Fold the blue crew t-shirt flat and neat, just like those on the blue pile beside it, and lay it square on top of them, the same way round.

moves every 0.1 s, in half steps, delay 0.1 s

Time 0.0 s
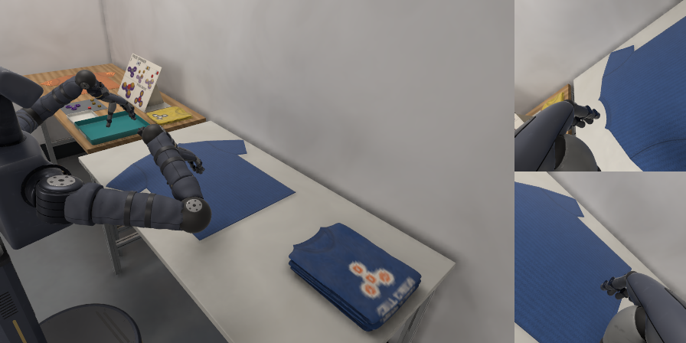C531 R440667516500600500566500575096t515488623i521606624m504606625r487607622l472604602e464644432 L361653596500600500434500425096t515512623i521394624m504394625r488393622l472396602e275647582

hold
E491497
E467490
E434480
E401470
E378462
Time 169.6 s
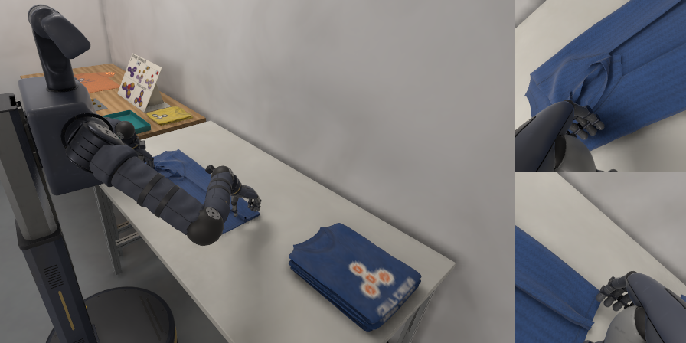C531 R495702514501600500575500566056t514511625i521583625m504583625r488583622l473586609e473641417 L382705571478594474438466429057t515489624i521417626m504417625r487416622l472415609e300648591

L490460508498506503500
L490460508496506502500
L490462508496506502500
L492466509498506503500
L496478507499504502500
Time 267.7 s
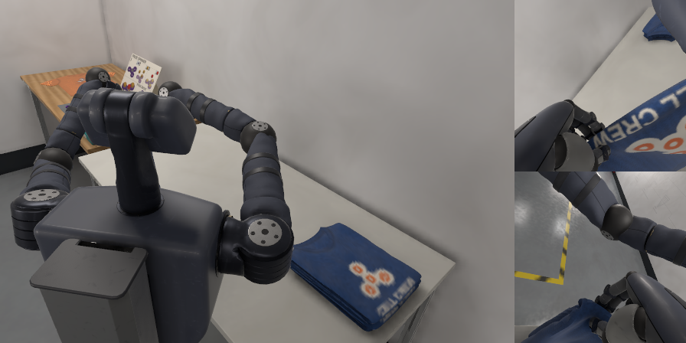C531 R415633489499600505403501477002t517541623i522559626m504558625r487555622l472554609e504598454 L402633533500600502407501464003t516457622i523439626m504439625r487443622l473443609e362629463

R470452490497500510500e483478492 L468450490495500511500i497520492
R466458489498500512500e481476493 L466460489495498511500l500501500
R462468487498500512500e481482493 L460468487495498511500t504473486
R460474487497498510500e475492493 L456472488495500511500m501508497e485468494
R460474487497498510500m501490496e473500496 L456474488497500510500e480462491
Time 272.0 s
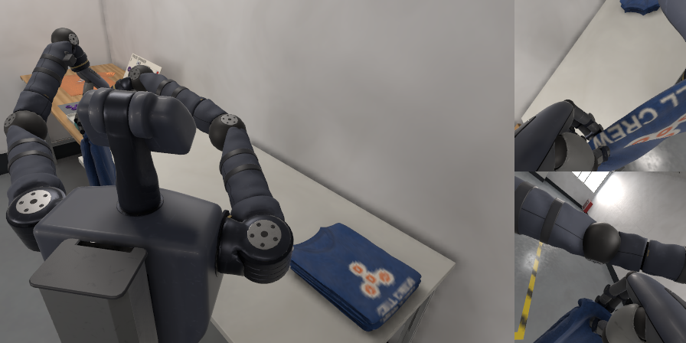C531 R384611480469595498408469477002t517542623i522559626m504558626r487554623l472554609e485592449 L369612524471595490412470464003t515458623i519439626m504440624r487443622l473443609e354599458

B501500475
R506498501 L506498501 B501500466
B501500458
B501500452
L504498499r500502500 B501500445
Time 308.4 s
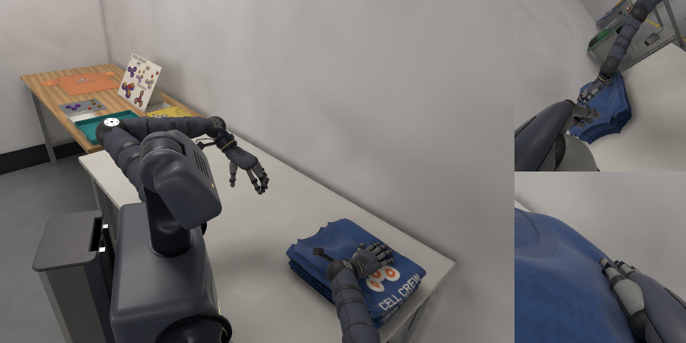C531 R595710450533589530567455559029t556604575i527643597m505653602r482645597l461621588e558664342 L497660491518598489419521556096t515512623i522394624m504394625r487394621l472396602e398613483

R502500499
hold
hold
L500500500
R502500499
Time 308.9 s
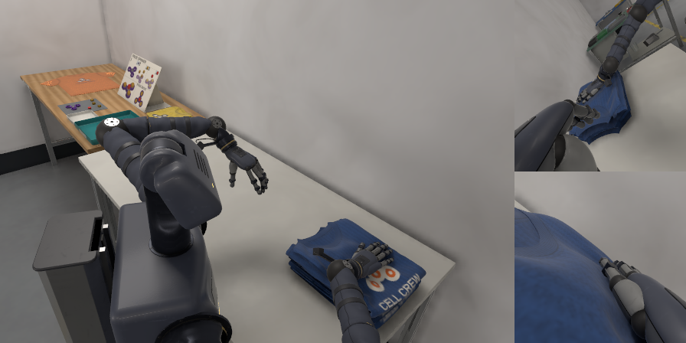C531 R595710451533589530567455559029t556604575i527643597m505653602r482645597l461621588e558664341 L497660491517598489419520556096t515512623i522394624m504394625r487394621l472397603e398613483

hold
hold
R498498499
hold
R500500500
hold
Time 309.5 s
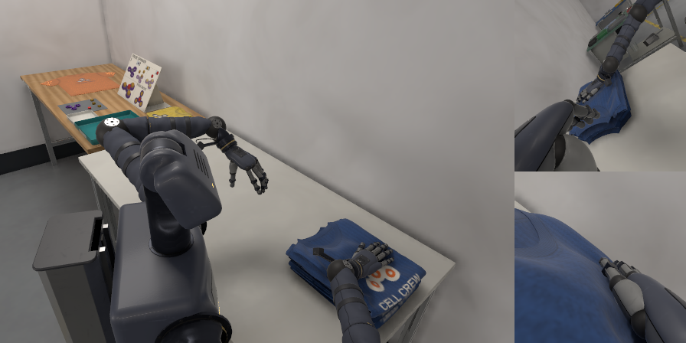C531 R595710450533589530567455559029t556604575i527643597m505653602r482645597l461621588e558664341 L497660491517598489419520556096t515512623i522394624m504394625r487394621l472397603e398613484

R500504500
R500508500
R500512500
R498512499t500500499
R499512498
R501510498l499502496
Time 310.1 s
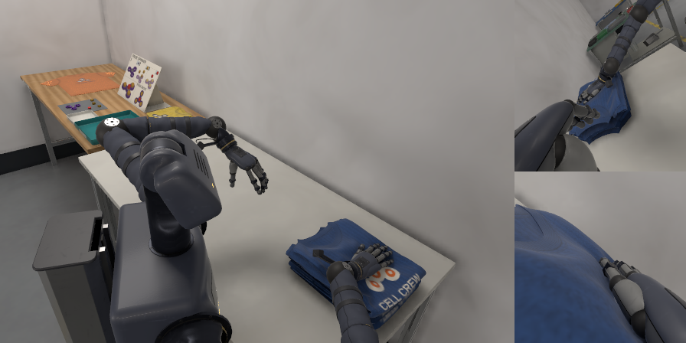C531 R595712450533589530567455559029t555604575i527643597m505653601r482645597l461621588e557665342 L497660491517598489419520556096t515512623i522394624m504394625r487394621l472397603e398613484

R501510498t501500500l499503496
R500510500l499503496
Rr500500501l499503495
R501510498m499500501l499502496
Ri500499501l500501497
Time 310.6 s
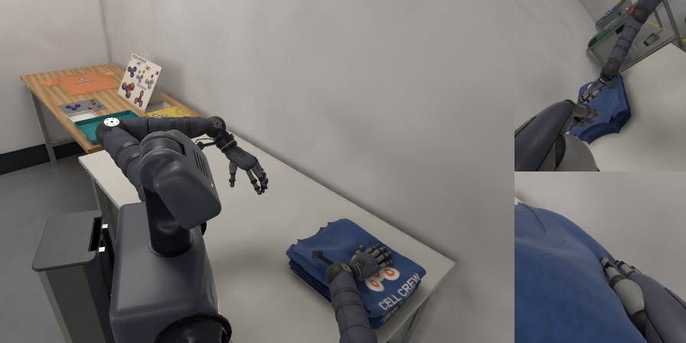C531 R595713451534589530567455559030t556604574i527644596m505654601r482646596l460623586e557666342 L497660491517598489419520556096t515512623i522394624m504394625r487394621l472397603e398613484

R502512499r500500499l500501496
Rm500499502l499502495
Rl499502494
Rm500498502l500500499
Rr500501498l500501500
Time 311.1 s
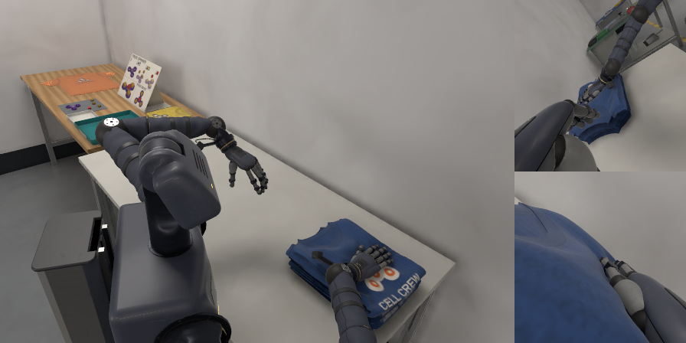C531 R595713451534589531567454559030t556604574i527644596m504654601r482645598l460624581e557666342 L497660491517598489420521556096t515512623i522394624m504394625r487394621l472397603e398613484

Rt499500501i500499502l500500502
Rm500499501r500501497l500499502
Rr500501497l500498504
Rt501499501r500502496
Ri501499501r499503494
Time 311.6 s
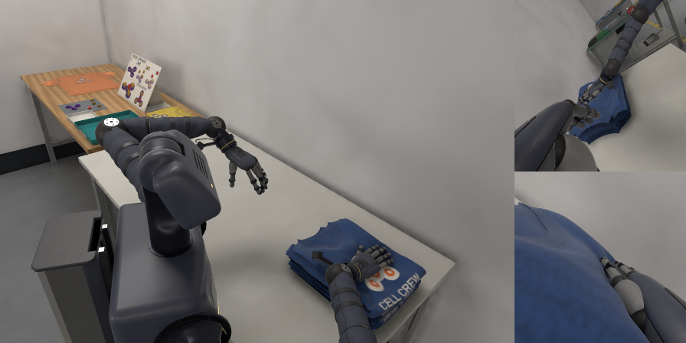C531 R595713451534589531567454559030t556604574i526644597m504654602r482645598l460624583e557666342 L497660491517598489420521556096t515512623i522394624m504394625r487394621l472397603e398613484

Rr499504493l500499500
R502504499r499504491l500501499
R502484499t499500500r499505490
R502464499r500501498l500501498
R501450498r501496506
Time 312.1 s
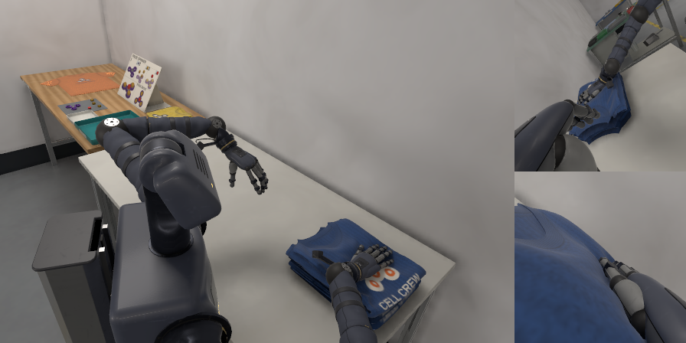C531 R595712450534589530567455559030t556603575i527643597m504653602r482649590l460624584e557666342 L497660491517598489419520556096t515512623i522394624m504394625r487394621l472397603e398613484

R494452507i499500499m500500499r501494509l500499500
R478472525r501496506l500499501e499482525
R465490542m500501499r500499502
R460496547498502499500
R460498545
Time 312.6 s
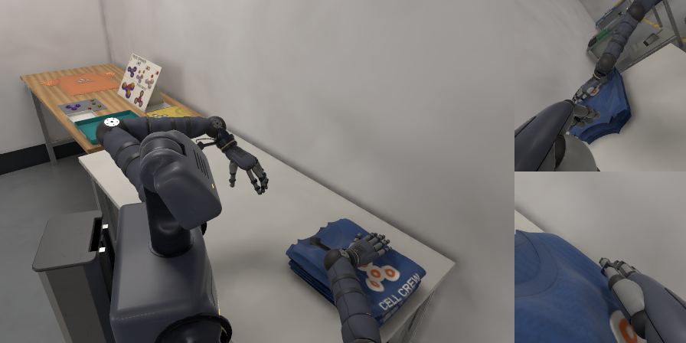C531 R591703455533589530567455559029t555604575i526643597m504653602r482645597l460623585e558661345 L497660491517598489419520556096t515512623i522394624m504394625r487394621l472397603e398613484

R460496545
R460494545e479494546 L501500498
R460496545
R467504536498500499500
R480524519
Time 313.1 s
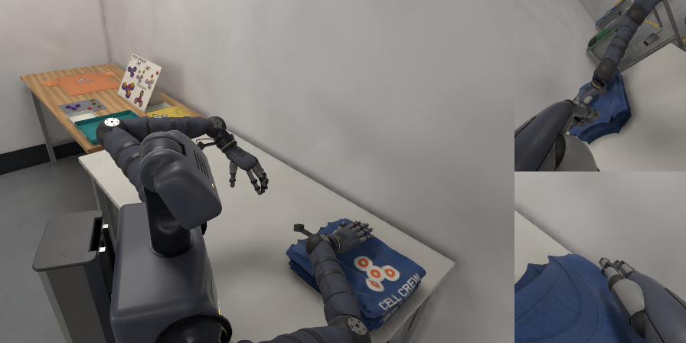C531 R581702468534590529568456559030t555604575i526643597m504654602r482645597l460623585e552661358 L497660491517598489419520556096t515512623i522394624m504394625r487394621l472397603e398613484

R495538503
R501546498
R502540499
R500522500
hold
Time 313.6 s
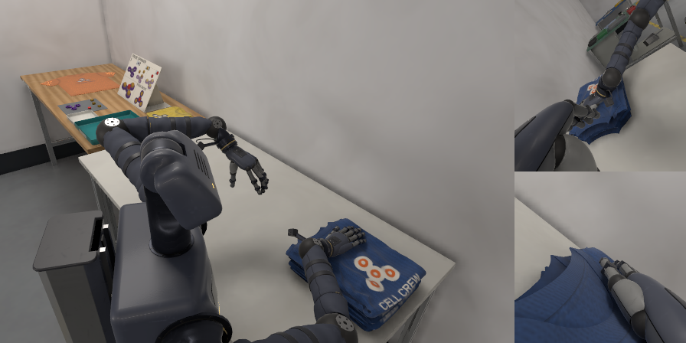C531 R578711470534590528568456559030t555604575i526643597m504654602r482645597l460623585e547666361 L497660491517598489419520556096t515512623i522394624m504394625r487394621l472397603e399613484

hold
hold
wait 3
R500502500
hold
hold
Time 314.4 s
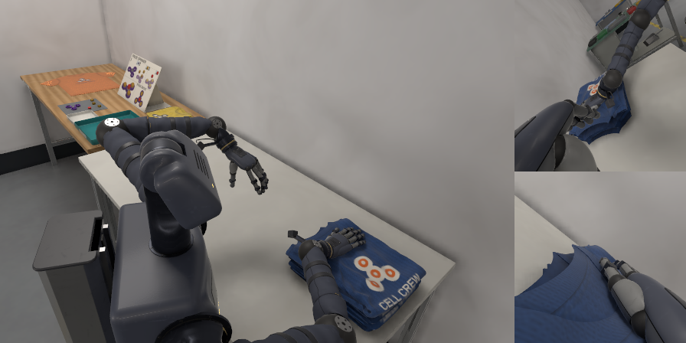C531 R578712470534590528568456559030t555604575i526643597m504654602r482645597l460623585e547666362 L497660491517598489419520556096t515512623i522394624m504394625r487394621l472397603e399613484

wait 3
R500504500
R500506500
R498508499m500499501
R498508499
R500508500i501500501
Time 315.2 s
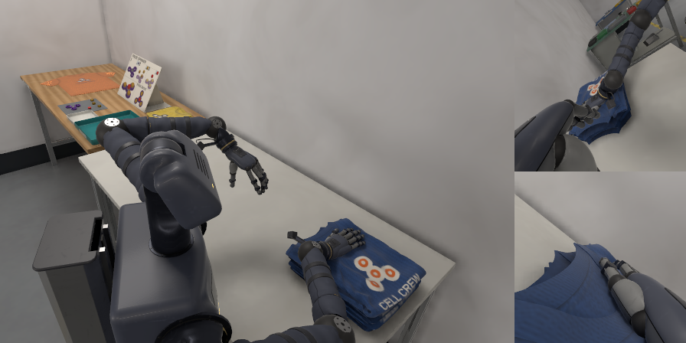C531 R578713470534590528567456559030t555604575i526644596m504654601r482646597l460623585e547667362 L497660491517598489419520556096t515512623i522394624m504394625r487394621l472397603e399613484

R500508500r500499501
R500508500
R500508500l501500501
R500510500i500498502m501498503
Rr501498502
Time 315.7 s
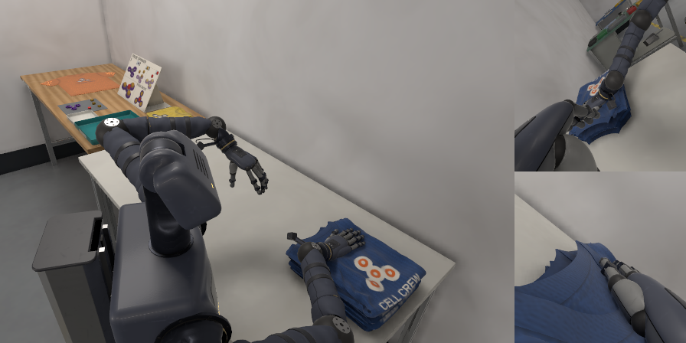C531 R578714470535589529567455559031t555604575i527645596m504655600r482646596l460624584e546668362 L497660491517598489419520556096t515512623i522394624m504394625r487394621l472397603e399613484

R500510500i501498503m501497504r501498503l500499500
Rt500501500i501497503m501496504r501497503l500500499
R500510500
R500512500i500497503r500497503l500500499
Rt501500500
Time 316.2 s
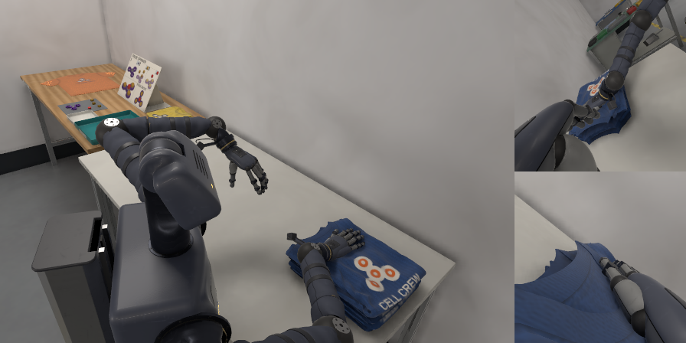C531 R578714470535589529567454559030t555604574i527644596m505654601r483645597l460623586e546668362 L497660491517598489420520556096t515512623i522394624m504394625r487394621l472397603e399613484

hold
Ri500497504m500496504l500501497
Rl500501497
Rl500502496
Rt499500500r500497503l499502496
Ri501496504m501496504l499503494
Rm501496505r500497504l499503493
R500504500l499504492
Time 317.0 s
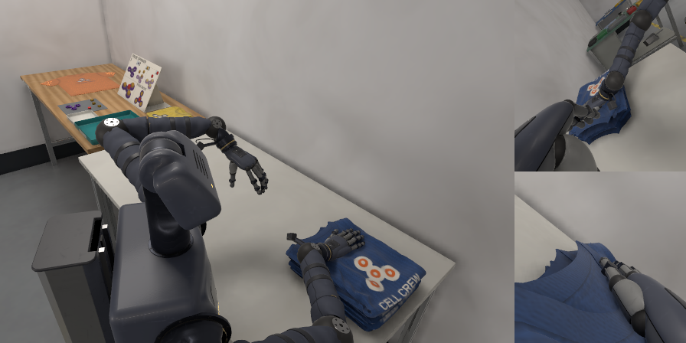C531 R578714470535589529567454559030t556604574i527644597m504653601r482645597l460624584e546668362 L497660491517598489420520556096t515512623i522394624m504394625r487394621l472397603e399613484

R500484500
R500464500l501498504
R502452501l501495509
R494454492i500502498m500501499r500502498l501496507
R475472472i499503497m499503497r500502497e521490469
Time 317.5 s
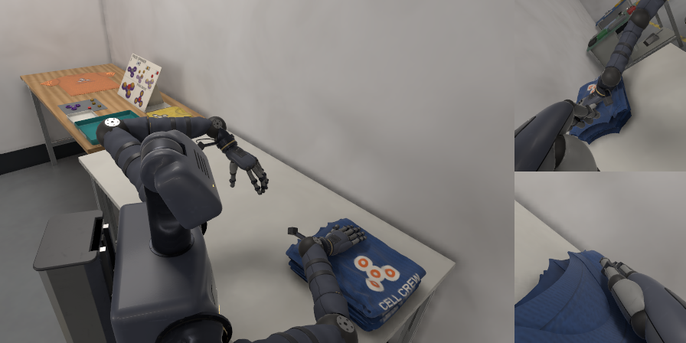C531 R578707470534590529567456559026t555604574i528640600m505650606r482642601l460625582e548665361 L497661491517598489419520556096t515512623i522394624m504394625r487394621l472397603e398613484

R460488456502500501500m499503496e524502459
R454494450e521508456
R454496450502498499500r500501499
R453498452
R451498451
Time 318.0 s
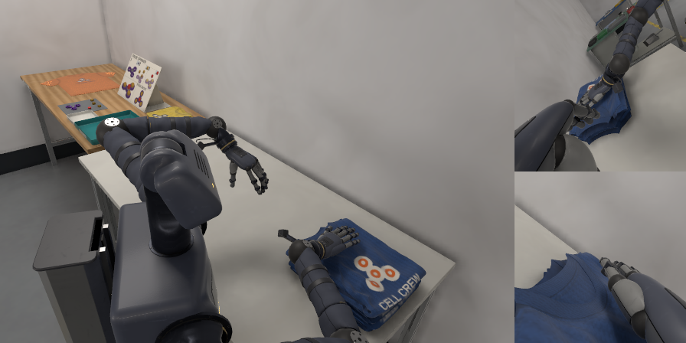C531 R568703460534589530567454559029t555604574i527643597m504653602r482644598l460623585e553666351 L497660491517598489419520556096t515512623i522394624m504394625r487394621l472397603e399613484

R451496451500500500500e496536463
R460504458502500501500e490540468
R479524478
R493540494
R498548501
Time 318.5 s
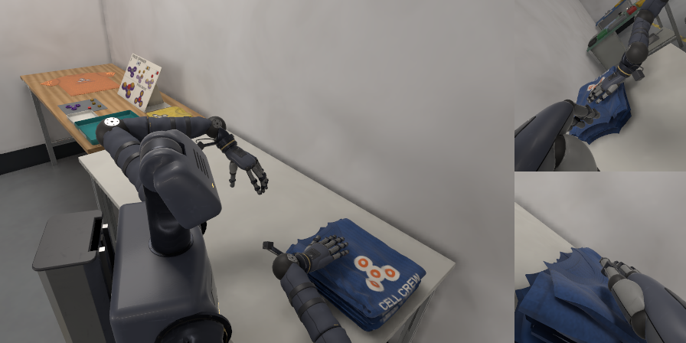C531 R558704449534588532567453558029t555604574i527643597m504653602r482645597l460623585e553674342 L497660491517598489420520556096t515512623i522394624m504394625r487394621l472397603e399613484

R500540500
R500520500
hold
hold
hold
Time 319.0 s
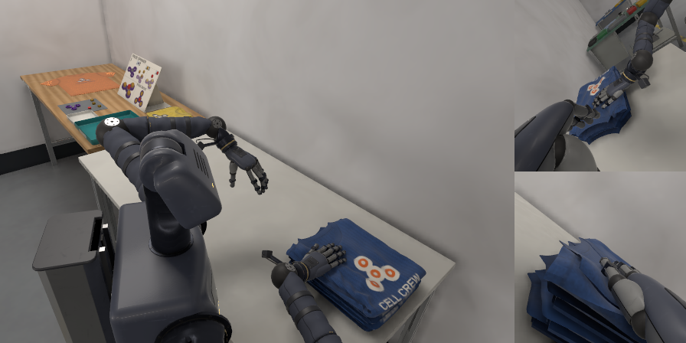C531 R558712449534588532567453558029t555604574i527643597m504653602r482645597l460623585e550677342 L497660491517598489419520556096t515512623i522394624m504394625r487394621l472397603e399613484

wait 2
R498502499
R500506500l500499500
R500508500
R501508498
R501506498
R500508500r501499501l500500501
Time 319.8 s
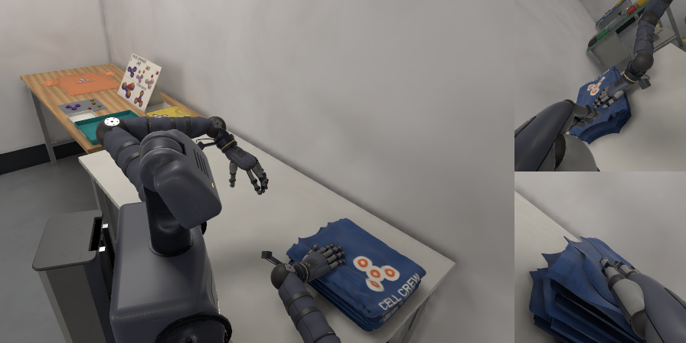C531 R557713449534589532567453558029t555604574i527643597m504653601r482645597l460622585e550678342 L497660491517598489419520556096t515512623i522394624m504394625r487394621l472397603e399613484

R500508500
R500508500
R501510498t500500501r500498502
Rm500500501
R502510499498500499500
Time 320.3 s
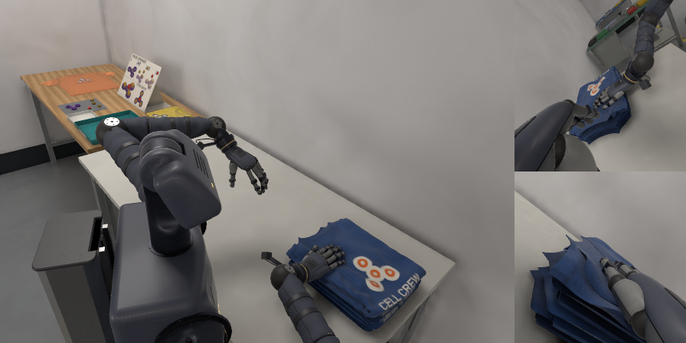C531 R557713449534588532567453558029t556604574i527643597m504653601r483645597l460623585e550678342 L497660491517598489419520556096t515512623i522394624m504394625r487394621l472397603e399613484

R502512499m501499502
Rt500499500
R502512499r500498502
Rt500500501
Rr500498503
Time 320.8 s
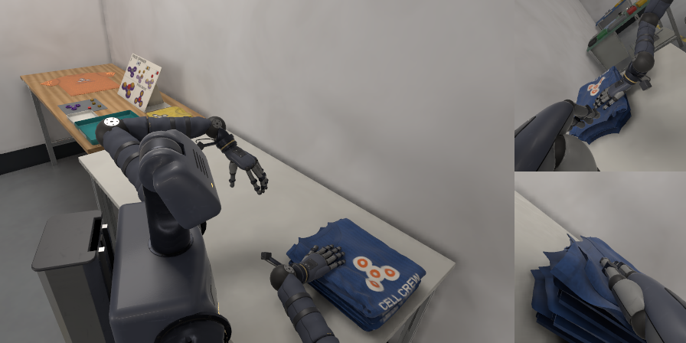C531 R557713449535588532567453558029t555604574i527643597m505654602r483645597l460623585e550678342 L497660491517598489419520556096t515512623i522394624m504394625r487394621l472397603e399613484

hold
hold
Rm500499500
Rt499500500l501499501
hold
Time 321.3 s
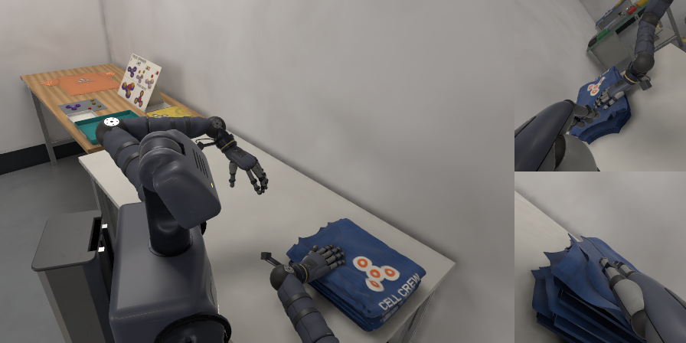C531 R557713449535588532566453558029t556604575i527643597m505653602r482645597l460623585e550679342 L497660491517598489420520556096t515512623i522394624m504394625r487394621l472397603e399613484

hold
R502490499m499499501
R502468501
R502454501t499500500m499500501
R503450497t500501500m500501500r500501499l499500499e515476500
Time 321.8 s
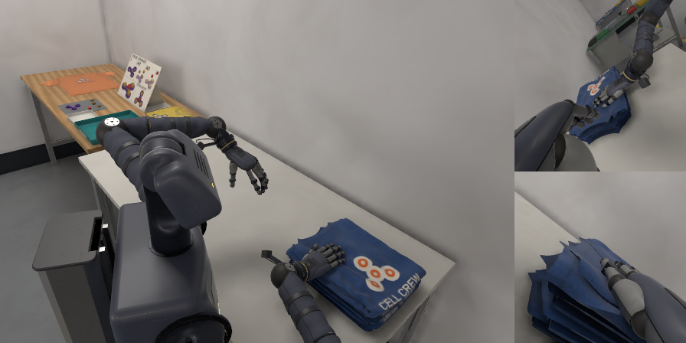C531 R557711449534589531567454558029t555604574i527643597m504652602r483644599l461622586e550677342 L497661491517598489419520556096t515512623i522394624m504394625r487394621l472397603e399613484

R520466479t501500500l499501499e520478479
R542486462501500498500r500501498e523486456
R551496452e522490444
R551496450e521488441
R551496452e516488442
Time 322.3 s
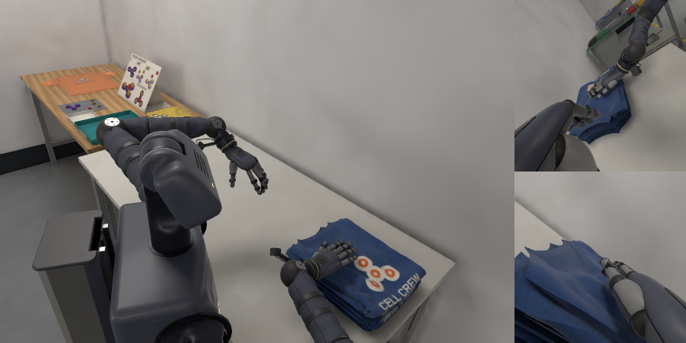C531 R565703442535588531566453558029t555604574i527643597m504654602r483644598l460623585e556673335 L497661491517598489419520556096t515512623i522394624m504394625r487394621l472397603e398613484

R550498454501500498500e514488444
R551498452e511486445
R548500455e508488448
R529516471e500500469
R509538490e493516490
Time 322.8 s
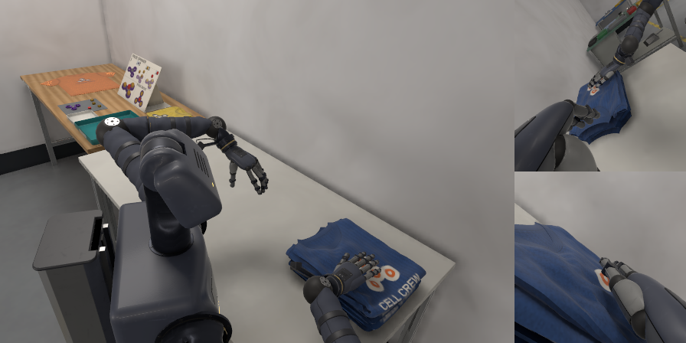C531 R578703429536588532566452558029t555604574i527643597m504654602r483644597l460623585e559669319 L497660491517598489419520556096t515512623i522394624m504394625r487394621l472397603e398613484

R500548500e490522499
R499542502
R500526500
R499510498
hold
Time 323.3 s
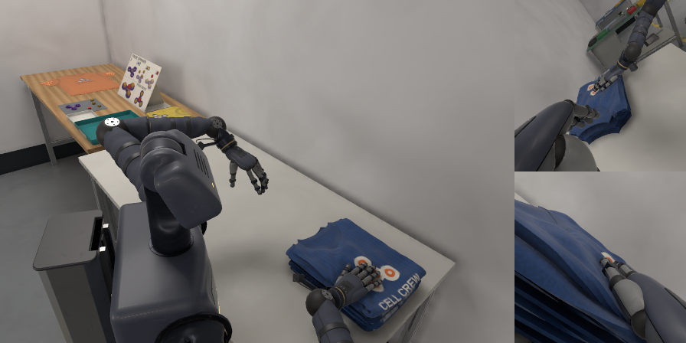C531 R580712428536588532566452558029t555604574i527643597m504654602r483644597l460623585e557674318 L497661491517598489419520556096t515512623i522394624m504394625r487394621l472397603e399613484

hold
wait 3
R500504500
R502506501
R500508500
Rt501500500
